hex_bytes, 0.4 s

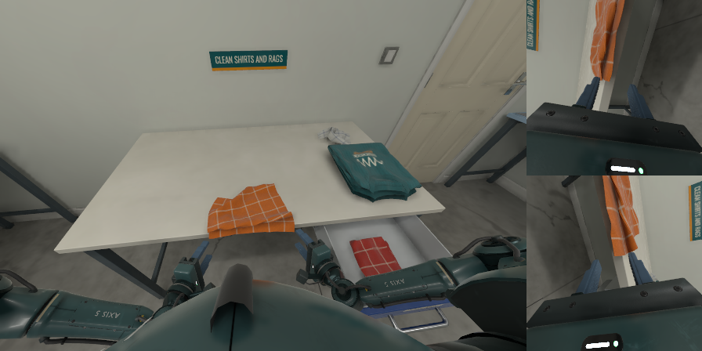R 125 575 293, -39 33 86, -3 -94 34, 50. L -187 576 251, 17 33 93, 5 94 -34, 50. Base. Head -7 43. Camera 1380, 0 68 73, 100 0 0

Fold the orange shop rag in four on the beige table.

80681D8558008008008C87F67E3853800800800921800800800800800
